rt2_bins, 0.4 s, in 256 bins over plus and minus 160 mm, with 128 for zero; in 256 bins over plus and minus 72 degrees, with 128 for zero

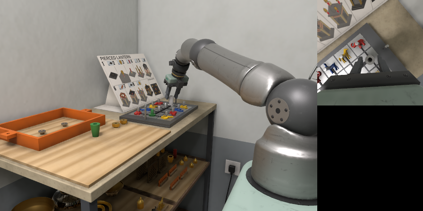R 596 -596 66, 35 -21 -91, -53 -85 -1, 44. Base. Camera 52 559 328, 46 -86 -24, -88 -47 1

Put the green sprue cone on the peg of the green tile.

0 128 130 139 128 128 129 118 128 128 128
